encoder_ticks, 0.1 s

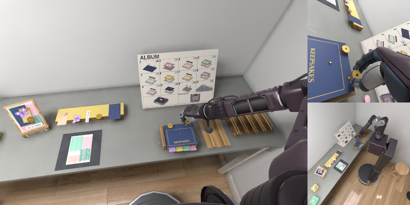R joints 84 63 -137 101 14 -5 63, 415 -256 952, 0 0 -100, 75 66 0, 17, tips 13 25 104, 20 53 105, 5 55 105, -8 36 47, -18 35 43. Torso joints 864. Base. Camera 122 -21 1576, 57 -14 -81, -24 -97 0
3002,2768,487,3202,2208,1991,2762,17,13,25,104,20,53,105,5,55,105,-8,36,47,-18,35,43,864,0,0,2048

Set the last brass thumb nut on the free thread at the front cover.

2955,2766,525,3185,2196,1992,2760,1,13,34,102,20,50,104,5,47,102,-9,36,47,-18,35,43,864,0,0,2048
